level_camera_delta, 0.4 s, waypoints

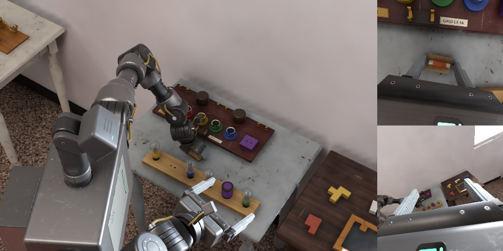R 74 1078 696, 66 32 68, 69 12 -72, 110. L 7 1769 1375, 26 93 27, 73 -1 -68, 66. Base. Camera 1798, -1 76 65, 100 1 0

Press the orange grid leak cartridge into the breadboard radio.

R500500500 L500499500500500500476 B500500500
